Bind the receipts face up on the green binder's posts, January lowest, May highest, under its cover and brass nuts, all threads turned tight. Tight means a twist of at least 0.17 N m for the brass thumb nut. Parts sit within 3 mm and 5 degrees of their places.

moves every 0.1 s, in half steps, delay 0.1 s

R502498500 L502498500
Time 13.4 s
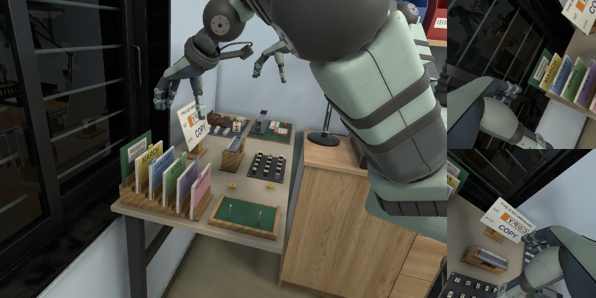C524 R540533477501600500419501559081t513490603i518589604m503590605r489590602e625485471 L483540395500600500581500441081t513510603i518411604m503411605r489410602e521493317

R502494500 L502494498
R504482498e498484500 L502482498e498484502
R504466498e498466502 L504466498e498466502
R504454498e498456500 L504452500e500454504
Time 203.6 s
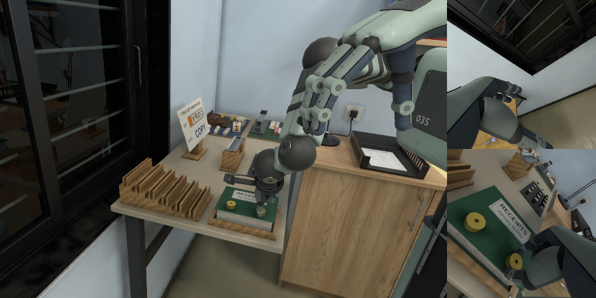C524 R534606405500600500530500595013t511523604i512558605m506537553r491536547e556511408 L533516316500600500599500515081t513510603i518411604m503411605r489410602e615469288

Rt500494500i500505499m500499503r500499502
Rt501494500i500506499m500500505r500499504
R502500506m500500505r500499504
Ri500501500m499500505r500499505
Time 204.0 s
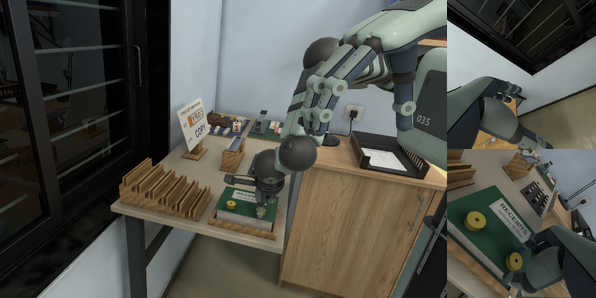C524 R533607405500600500529500596020t511517604i513563605m506537556r491535550e556511408 L533516316500600500599500515081t513510603i518411604m503411605r489410602e615469288

R502498506m499500505r500499504
Ri500499501r500499503
Rm500500502r500500502
hold
R502490502
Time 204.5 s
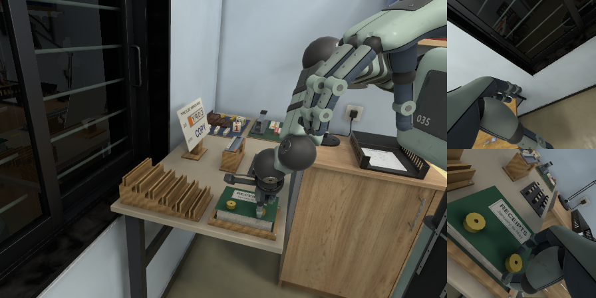C524 R533607406500600500529500596022t512516604i513563605m505537562r491534555e556511409 L533516316500600500599500515081t513510603i518411604m503411605r489410602e615469288

R502476502
R500474504500490500500
R498482504500472500500
R496492504498454500500
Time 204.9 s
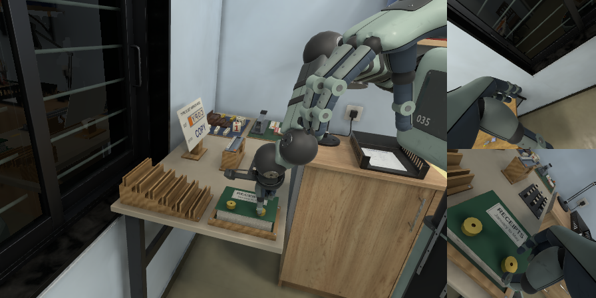C524 R533603406500600500527500596021t512516604i513563606m505537562r491534555e556508409 L533516316500600500599500515081t513510603i518411604m503411605r489410602e615469288

R494496504500440500500
R492496506500428500500
R490496505500420500500e503468510
R488496507500416500500e497472522
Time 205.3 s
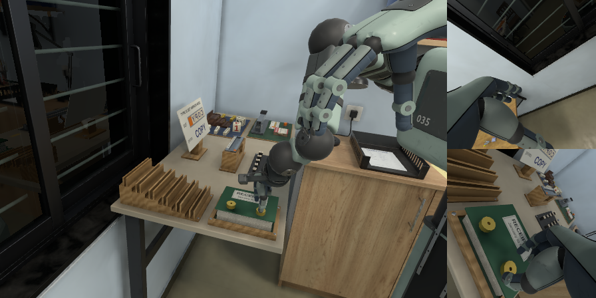C524 R531602406500600500484500599021t512516604i513563606m505537562r491534555e558501409 L533516316500600500599500515081t513510603i518411604m503411605r489410602e615469288

R488496505498414502500e490478534
R488496505498414502500e490476538
R488496505500414502500
R488496505500412502500
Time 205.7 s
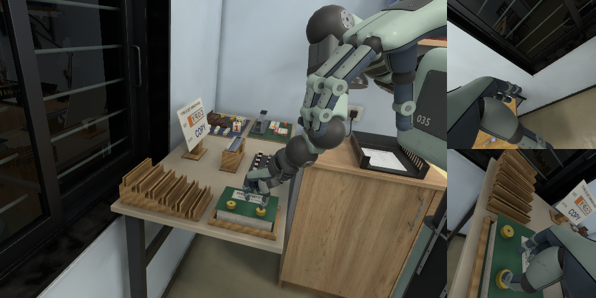C524 R529601407500600500429501570021t512516604i513563606m505537562r491534555e556495415 L533516316500600500599500515081t513510603i518411604m503411605r489410602e615469288

R488496505500412500500
R488496505500416500500
R488496507498418500500
R488498507498420500500
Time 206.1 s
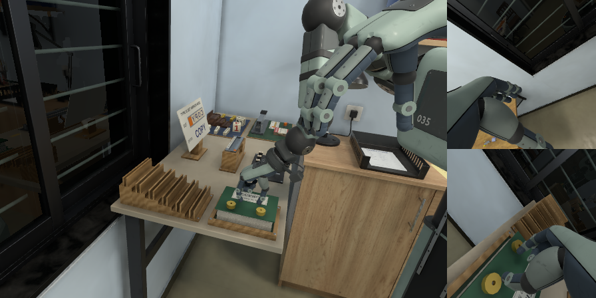C524 R526601408501600500401501513021t512516604i513563606m505537562r491534555e555489426 L533516316500600500599500515081t513510603i518411604m503411605r489410602e615469288

R488498505500420502500
R488500505500420502500
R488500505500416500500
R488500503498412500500
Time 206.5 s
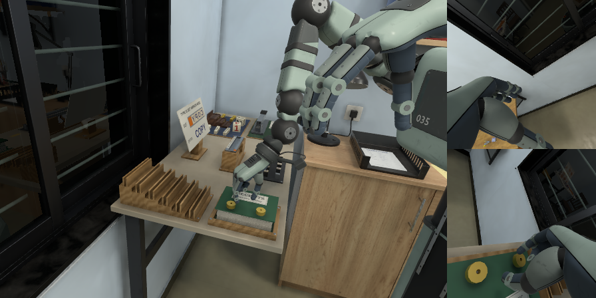C524 R523601409501600500410501456021t512516604i513563606m505537562r491534555e554487445 L533516316500600500599500515081t513510603i518411604m503411605r489410602e615469288

R488502503498410502500
R488502503500412502500
R488502503500410500500
R488502503500412500500
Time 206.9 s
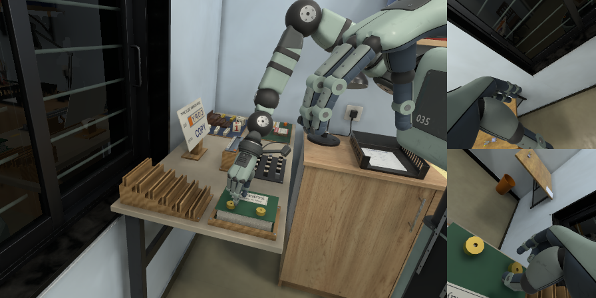C524 R520601410500600500456500410021t512516604i513563606m505537562r491534555e552491453 L533516316500600500599500515081t513510603i518411604m503411605r489410602e615469288

R490504505500412500500
R492502504500414500500
R492502504500420500500
R492502504500428500500
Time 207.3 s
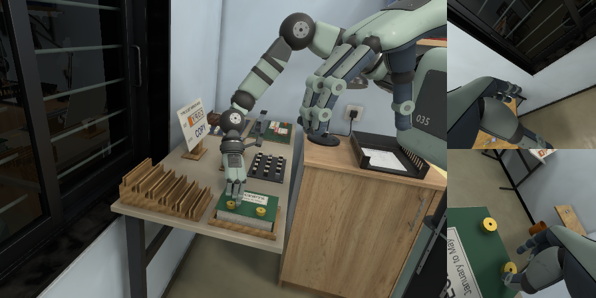C524 R517602410500600500519500402021t512516604i513563606m505537562r491534555e549500449 L533516316500600500599500515081t513510603i518411604m503411605r489410602e615469288

R494502504500440500500
R496500504500452500500
R500500504500468500500
R502500502500482500500
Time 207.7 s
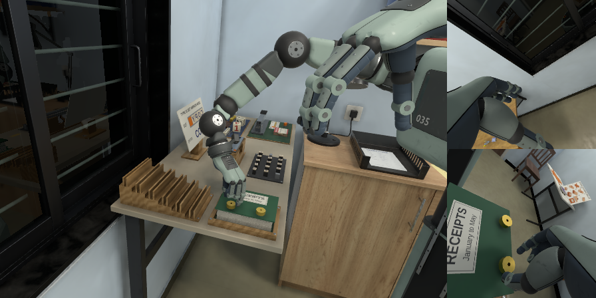C524 R515603411500600500561500421021t512516604i513563606m505537562r491534555e547511445 L533516316500600500599500515081t513510603i518411604m503411605r489410602e615469288

R502498502500492500500
hold
hold
hold
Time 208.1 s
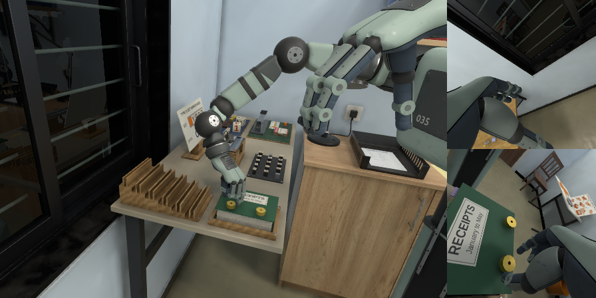C524 R514603411500600500568499427021t512516604i513563606m505537562r491534555e547513445 L533516316500600500599500515081t513510603i518411604m503411605r489410602e615469288

hold
hold
R504498498
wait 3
R504502500500506500500
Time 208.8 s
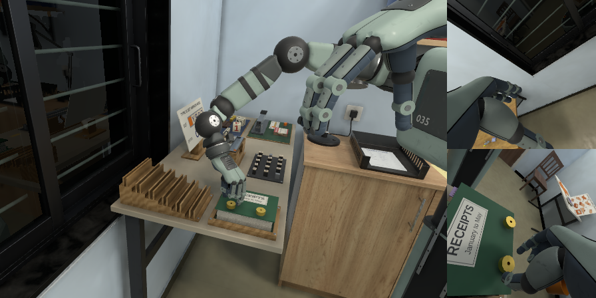C524 R515603411500600500568500426021t512516604i513563606m505537562r491534555e547513444 L533516316500600500599500515081t513510603i518411604m503411605r489410602e615469288

R504508500500514500500
R504512502500522500500
R502514502500526500500
R502512500500522500500
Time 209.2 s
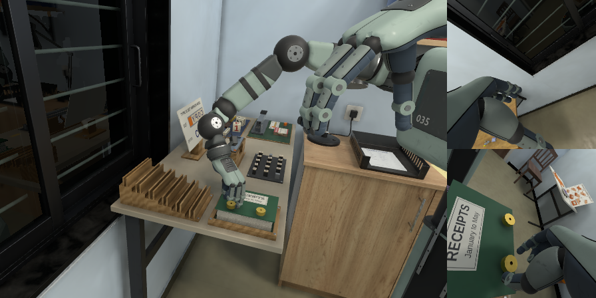C524 R515605411500600500558500419021t512516604i513563606m505537562r491534555e547512445 L533516316500600500599500515081t513510603i518411604m503411605r489410602e615469288

R504508500500516500500
R502504500
R502500500500502502500
hold
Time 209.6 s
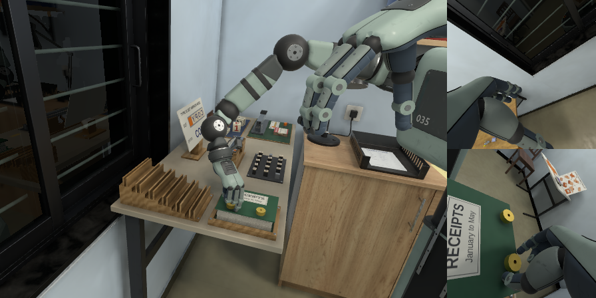C524 R515607411500600500550500414021t512516604i513563606m505537562r491534555e547511446 L533516316500600500599500515081t513510603i518411604m503411605r489410602e615469288

R504498502500500500500
hold
R502502502
R502504500500502500500
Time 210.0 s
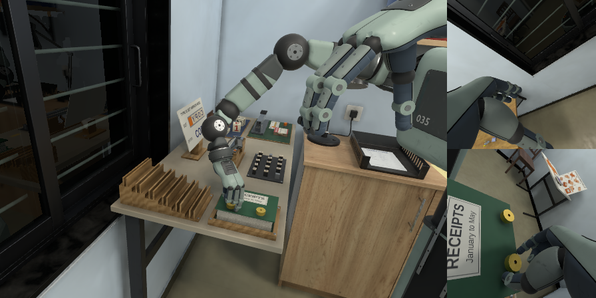C524 R515607411500600500550500413021t512516604i513563606m505537562r491534555e547511446 L533516316500600500599500515081t513510603i518411604m503411605r489410602e615469288

hold
R504502502t501501501i500497500
Rt501504501i500494500
hold
